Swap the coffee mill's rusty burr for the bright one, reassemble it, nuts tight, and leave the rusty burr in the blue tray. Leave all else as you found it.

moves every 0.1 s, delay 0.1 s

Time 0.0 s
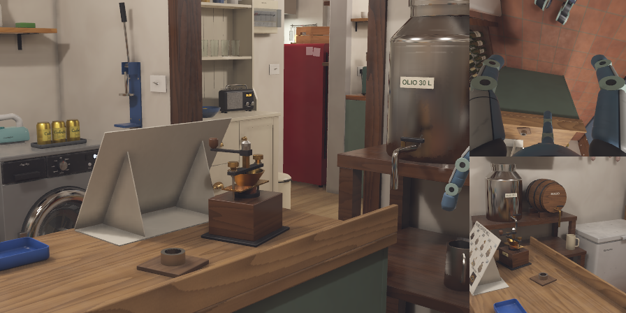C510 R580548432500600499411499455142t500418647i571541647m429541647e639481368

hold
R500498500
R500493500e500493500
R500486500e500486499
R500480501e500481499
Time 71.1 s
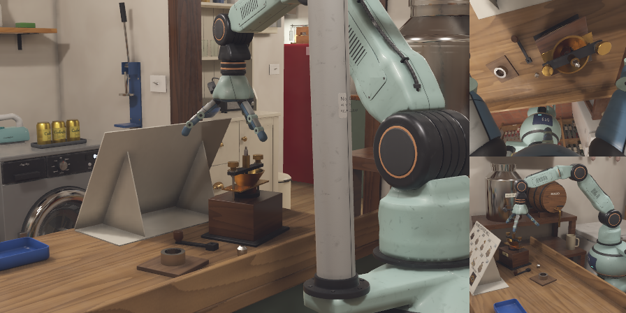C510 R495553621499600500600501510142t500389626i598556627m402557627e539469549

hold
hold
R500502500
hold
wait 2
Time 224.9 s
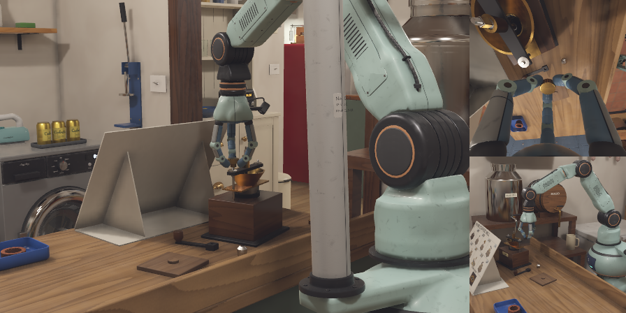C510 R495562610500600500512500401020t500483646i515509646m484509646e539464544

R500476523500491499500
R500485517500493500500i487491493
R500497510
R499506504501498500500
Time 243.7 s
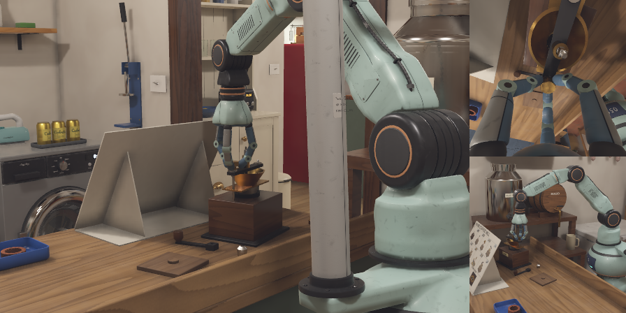C510 R495568621500600500569500428019t500483646i516509646m485509646e536472553

R500499500500493500500t500503499i496498498m504498498
R500499500500474500500t500499500i501500500m499501500
R500499500500455500500t500497500i503501500m498502500
R500500500500446500500t500496500i504501500m497502500
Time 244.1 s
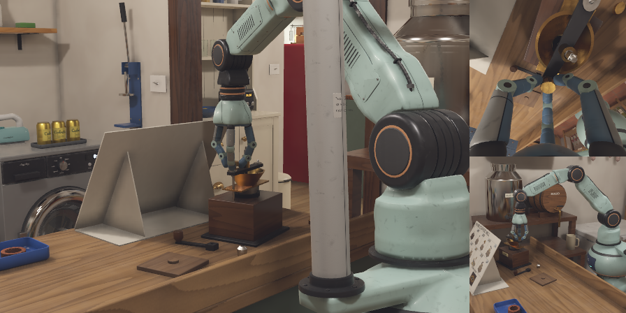C510 R495567621500600500586500449023t500481646i517510646m483509647e536472553

R500500500500444500500
R501500500500444500500m498501500
R501500500500445500500t500499500i501501500
R500500500500445500500t500499500m499501500
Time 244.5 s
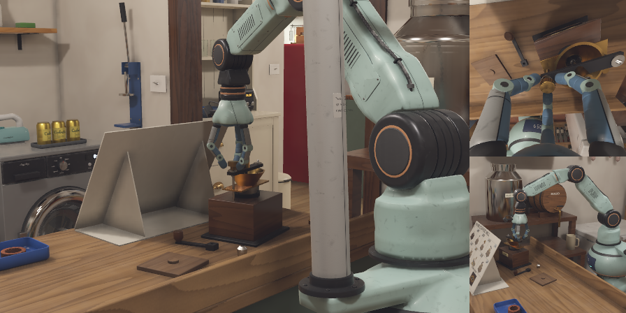C510 R495567621500600500595500530029t500478646i520511646m480511647e536471552

R500500500500445499500t500499500
R500500500500444499500t500499500
R500500500500445500500
R500500500499444500500
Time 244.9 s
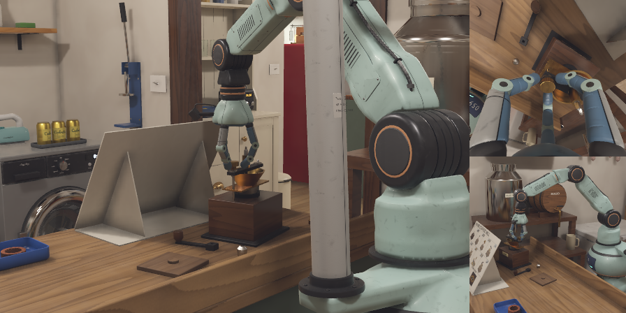C510 R495567621500600500542500591031t500477646i520512646m480512647e536471552

R500500500499444499500
R500500500500444500500
R500500500500445500500
R500500500500445500500
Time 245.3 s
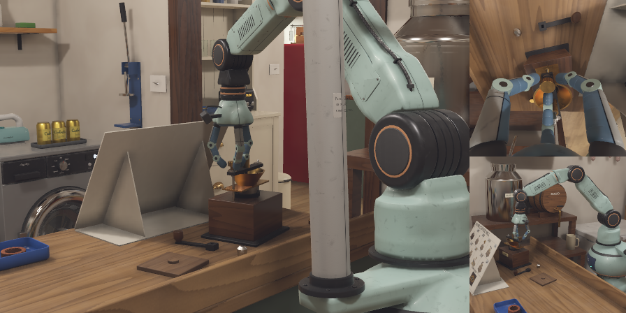C510 R495567621500600500460500592031t500476646i520512646m479512647e536472553

R499500500500445500500
R500500500500444499500
R500500500500444499500
R500500500500444500500
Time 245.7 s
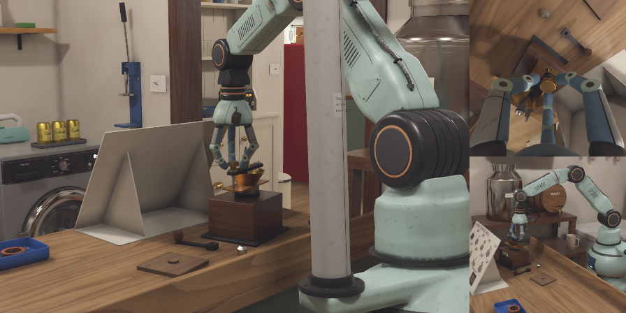C510 R495567621500600500405500532031t500476646i520512646m479512647e536471552

R500500500500444500500
R500499500500445500500
R500500500500444499500
R500500500500445499500
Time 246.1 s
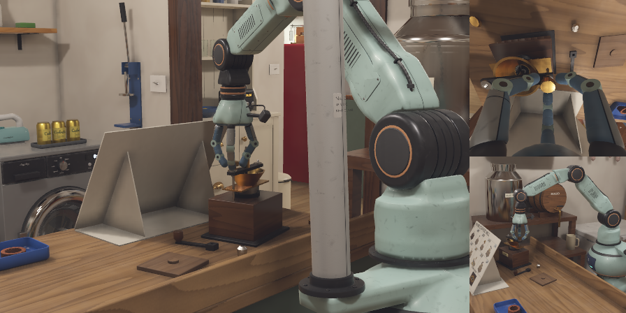C510 R495567621499600500413499451031t500476646i520512646m479512647e537471552

R500500500500448500500
R500500500500468500500
R500500500500489500500
hold
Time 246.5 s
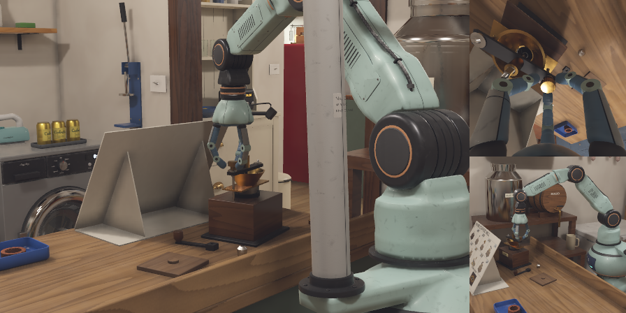C510 R495567621500600500456500410031t500476646i520512646m479512647e536472553

hold
Rt500504500i496498500m505497500
hold
Rt500504500i496498500m505497500
Rt500504500i496498500m504497500
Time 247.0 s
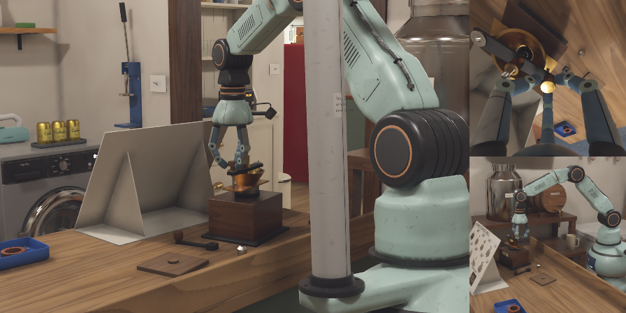C510 R495567621500600500456500410024t500480646i517510646m483510647e536472553

Rt500504500i501500500m501499499
Rt500502499i496498498m505497497
Rt500506497i490494495m511494494
Rt500509495i486492493m514492492
R500500500500504500500t500507497i490494495m511494495
R500499500500523500500t500507497m511494495
R500499500500544500500i489495495
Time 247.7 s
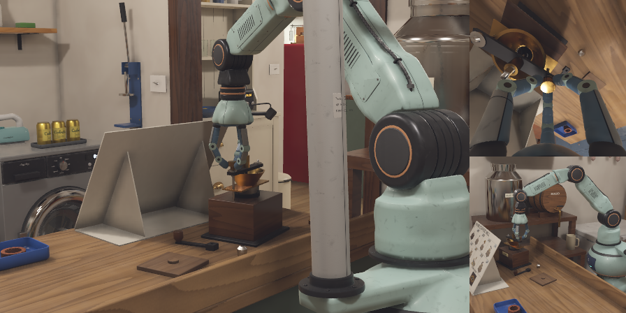C510 R495567621500600500454500411020t500482646i516509646m485509646e536472553

R500500500500554500500t500508496i488495494m512492494
R500500500500556500500t500509496i486494493m513492493
R500500500500556500500t500510495i485493492m514491492
R500500500500556500500
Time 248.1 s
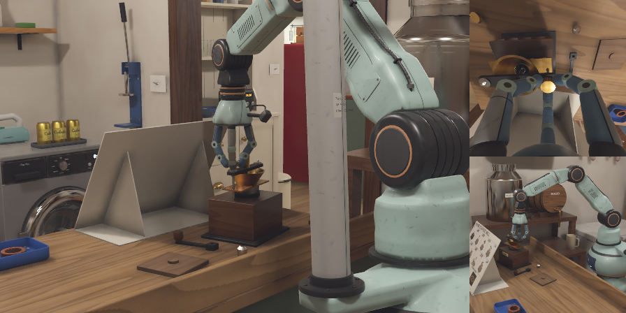C510 R495567621500600500406500465020t500482646i516508646m485509646e536472553

R500499500500556501500
R500499500500555501500i485494493
R500499500500556500500
R500499500500556500500
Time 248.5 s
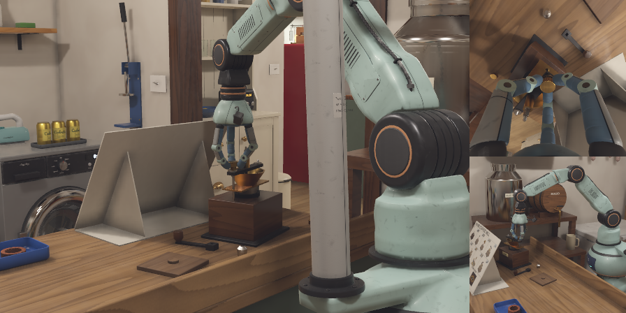C510 R495567621499600500412500547019t500482646i516508646m485509646e537472553

R500500500500556500500
R500500500500556500500
R500499500500555500500
R500499500501556500500
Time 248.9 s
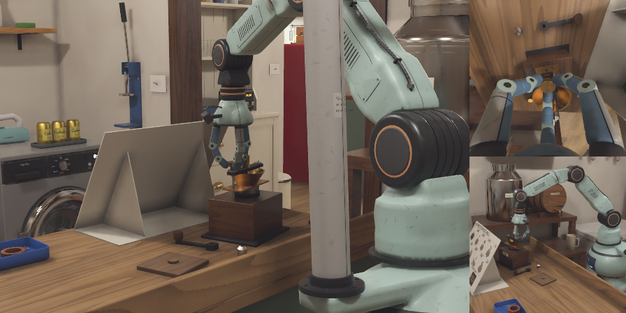C510 R495567621500600499476501597019t500482646i516508646m485509646e536472553

R500500500501556500500
R500499500500556501500
R500499500500556501500
R500500500500556500500
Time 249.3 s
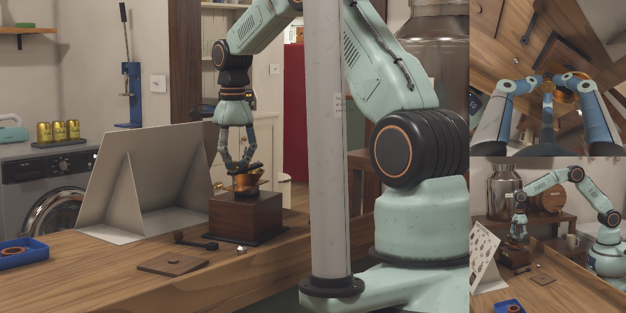C510 R495567621500600500557501582019t500482646i516509646m485509646e536472553

R500500500500557500500
R500499501500556500500
R500499501501555500500
R500500500501556500500
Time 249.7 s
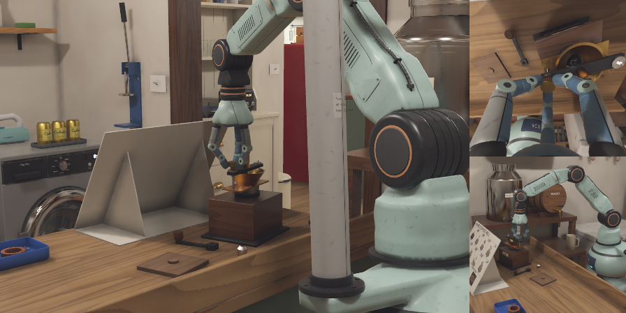C510 R495567621500600499599500512019t500482646i515509646m485508646e536472553

R500500500500556500500
R500499500500552500500
R500499500500532500500
R500500500500511500500
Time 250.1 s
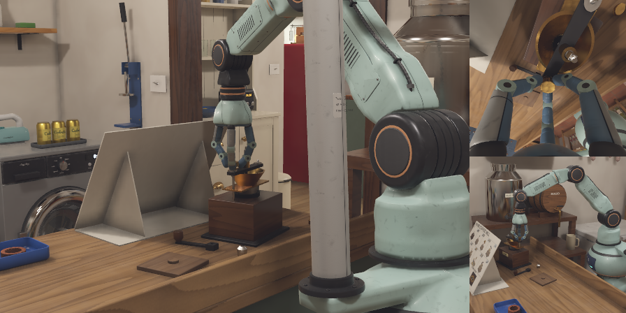C510 R495568621500600499576500435019t500482646i515509646m485509646e536472553

hold
hold
R500499500500498500500t500508497i489495495m511493495
R500499500500493500500t500503499i496498498m504498498
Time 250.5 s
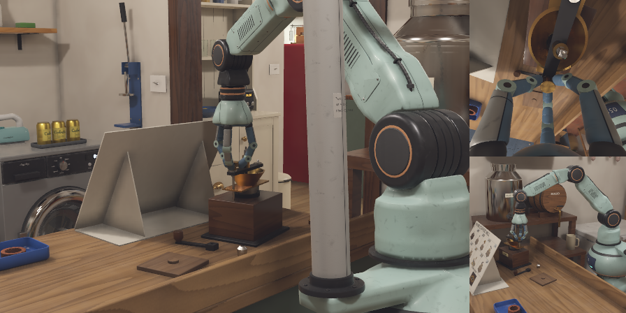C510 R495568621500600499569500428019t500482646i515509646m485509646e536472553

R500500501500475500500t500499500i501500500m499501500
R500500500500455500500t500497500i503501500m498502500
R500500500500446500500t500496500i504501500m498502500
R500500500500445500500
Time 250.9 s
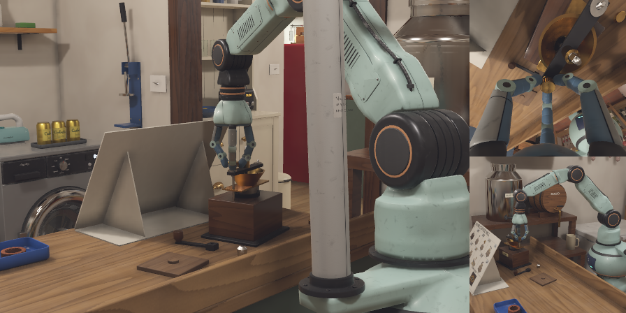C510 R495567621500600499591500458024t500480646i517510646m482509647e536472553

R500500500500445500500t500499500
R500500500500444500500t500499500i501501500m498501500
R500500500500444500500i501501500m498501500
R500500500500444500500t500499500
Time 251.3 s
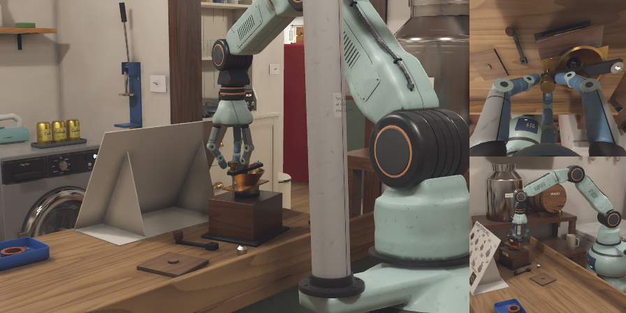C510 R495567621500600500592500539029t500478646i520511646m481511647e536472553

R500500500500445500500m499501500
R500500500500445500500
R500499500500445499500
R500499500500445499500t500499500
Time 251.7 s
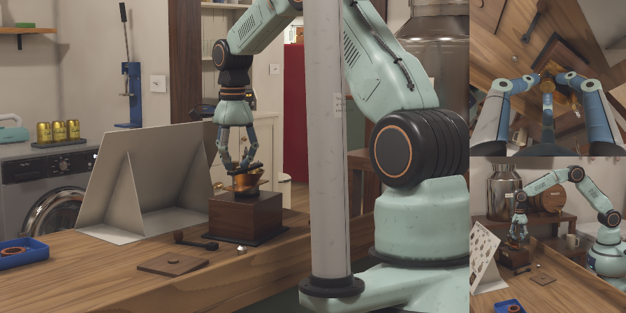C510 R495567621499600500532500595031t500477646i520512646m479512647e537471552

R500500500500444500500
R500500500499444500500
R500500500500444499500
R500500500500445499500
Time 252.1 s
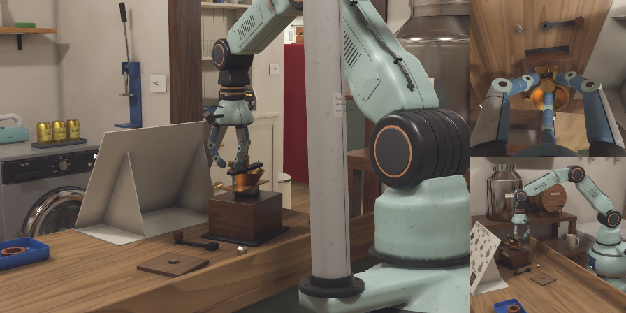C510 R495567621499600500450500587032t500476646i520512646m479512647e537471552

R500500500500445500500
R500500500500445500500
R500500500500444499500
R500500500500444499500
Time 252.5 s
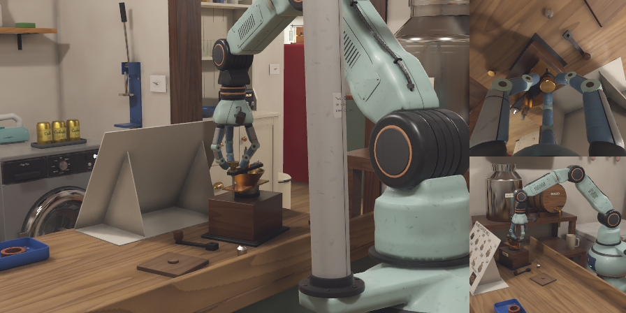C510 R495567621499600500402499522032t500476646i520512646m479512647e537471552

R500500500500444500500
R500500500500445500500
R500500500500445499500
R500500500500449499500
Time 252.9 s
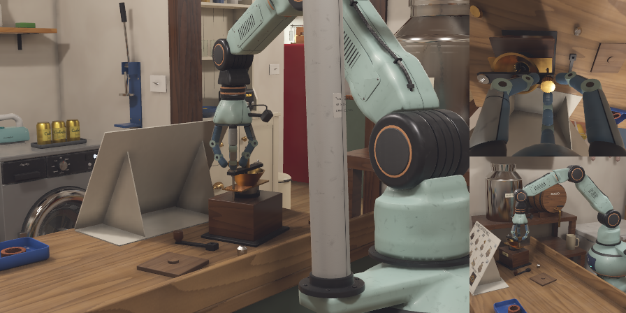C510 R495567621499600500419500442032t500476646i520512646m479512647e537471552

R500500500500468500500
R500500500500488500500
hold
hold
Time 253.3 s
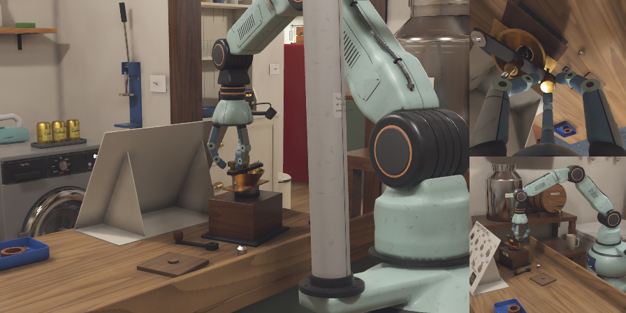C510 R495567621500600500457500410032t500476646i520512646m479512647e536471552

Rt500505500i496498500m505497499
Rt500509500
Rt500504500i496498500m505497500
Rt500504500i496497500m504498500
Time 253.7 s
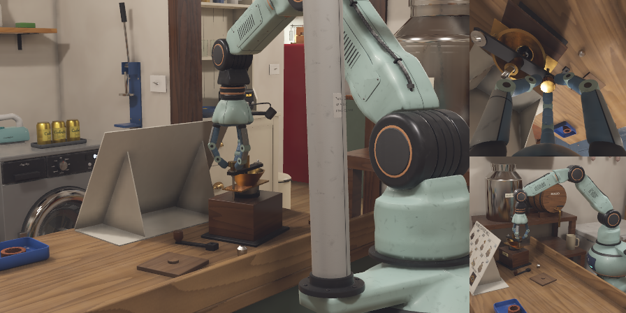C510 R495567621500600500457500410023t500481647i517510647m483510646e536471552

R500500500t500501500i499499500m501500500
Rt500506498i494496497m506497497
Rt500510495i488493493m511493493
Rt500509496i490494495m510494495
R500500500500504500500m509494495
R500500500500523500500
R500500500500543500500
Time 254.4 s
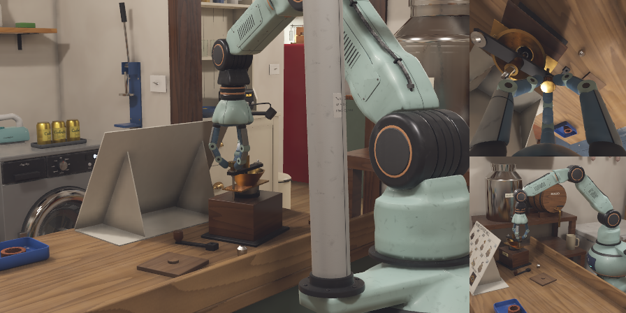C510 R495567621500600500454500411020t500483646i516509646m485509646e536472552

R500500500500553501500i490494495m509493495
R500500500500555501500t500510496i488494494m511492494
R500500500500555500500t500511495i486493493m512491493
R500500500500554500500i486492492
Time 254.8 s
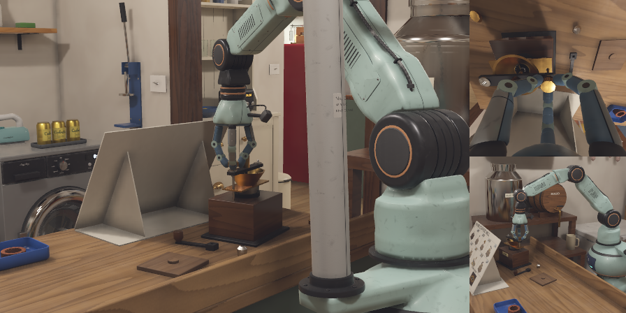C510 R495567621500600500407500464020t500483646i516509646m485509646e537471552

R500500500500555500500
R500500500500555501500m513491493
R500500500500554501500
R500500500500555500500
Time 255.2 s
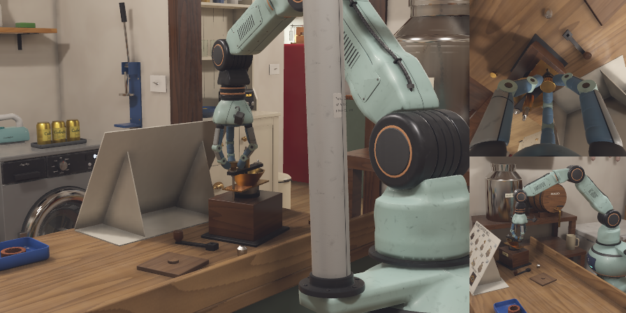C510 R495567621500600500410500544019t500483646i516509646m485509646e536472553

R500500500500555500500
R500500500500555500500
R500500500500555501500
R500500501501555501500
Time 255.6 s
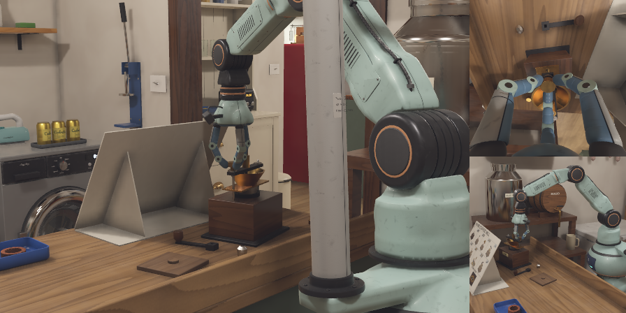C510 R495567621500600499472501596019t500483646i516509646m485509646e536472553

R500500501501555500500
R499500500500554500500
R500500500500555500500
R500500501500555500500
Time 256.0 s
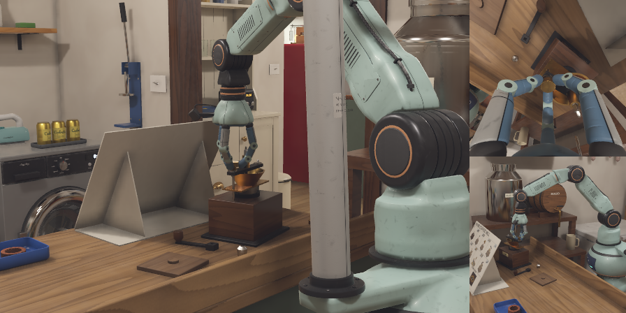C510 R495567621500600500552500586019t500483646i516509646m485509646e536472553

R500500501500554500500
R500500500501555500500
R500500500501555500500
R500500501500554500500t500512494i486493493m512490492
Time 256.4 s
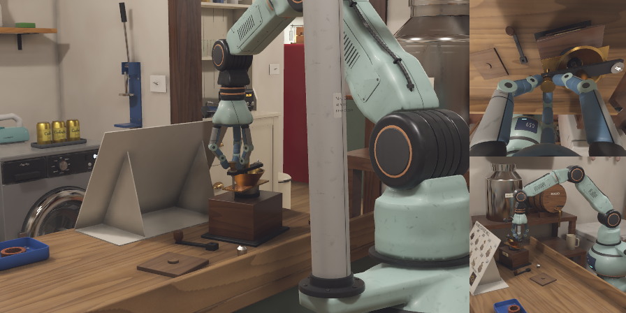C510 R495567621500600500598500519019t500483646i516509646m485509646e536472553

R500500501500554500500
R500500500501551500500
R500499500501532500500
hold
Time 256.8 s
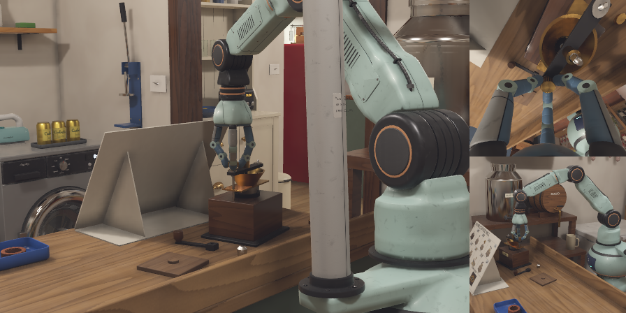C510 R495568621500600500582500443019t500483646i515509646m484509646e536472553

R500500500500502500500
hold
hold
Rt500508496i490494495m510493495
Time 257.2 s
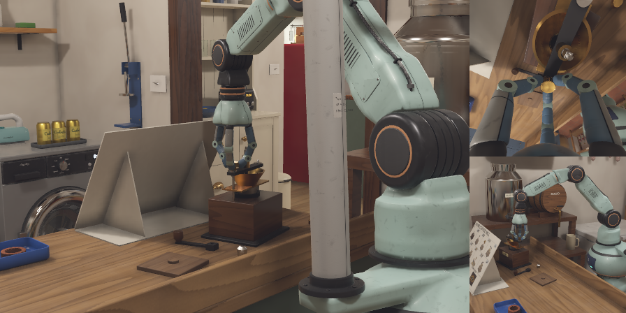C510 R495567621500600500576500435020t500482646i516509646m484509646e536472553

R500499500t500503499i497498499m503497499
Rt500499500i501501500m499500500
Rt500497500i503502500m497501500
Rt500495500i504502500m496502500
Rt500490500i508505500m491505500
Rt500492500i507504500m493504500
Rm496503500
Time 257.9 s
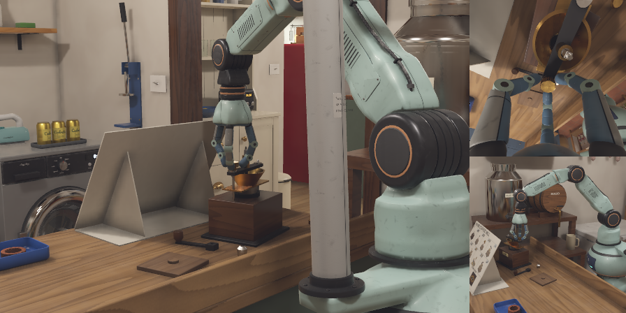C510 R495567621500600500576500435032t500476646i521512646m479511646e536472552

hold
hold
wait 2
R500490500
R501478500500498500500
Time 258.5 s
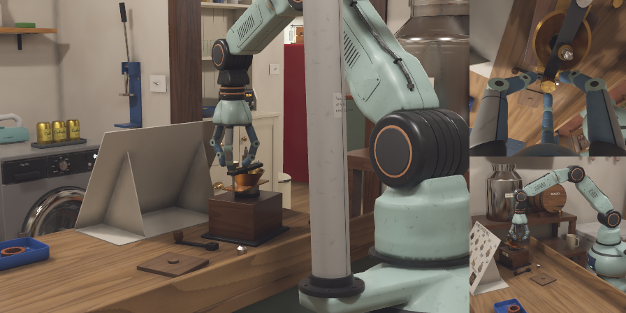C510 R495567621500600500576500435042t500471646i525515646m475514646e536472552

R501468500500488500500
R501464501500477500500
R507471504500465500500
R514481508499456500500
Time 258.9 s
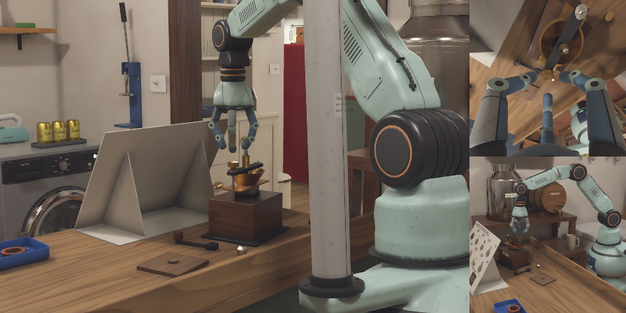C510 R495555622500600500586500450042t500471646i525515646m475514646e538468550

R524492512499450499500
R531498516500447499500
R534500518500446500500
R534500518500445500500
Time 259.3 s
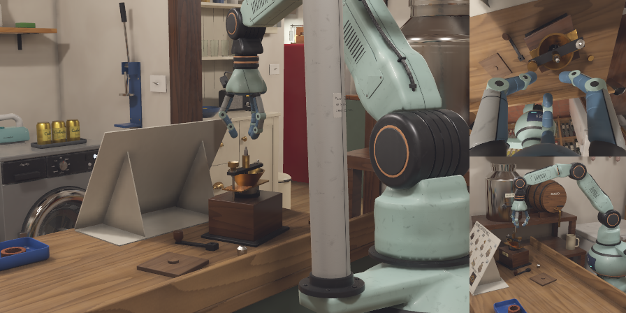C510 R505550627500600500598500521042t500471646i525515646m475514646e542468551

R533502518500444499500
R533503517500444499500
R531506516500444499500
R529509515500444500500
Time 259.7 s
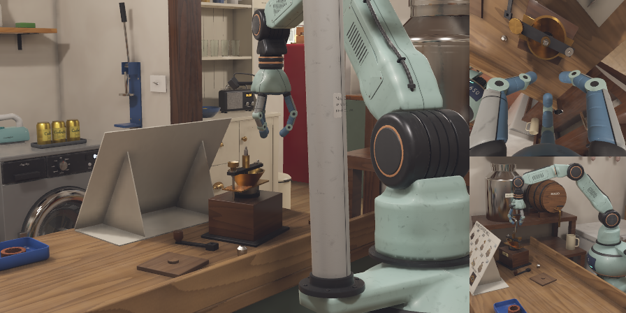C510 R519550634500600500550500586042t500471646i525515646m475514646e548469555

R526514514500444500500
R523519512500444499500
R519524510500444499500
R517528509500444499500
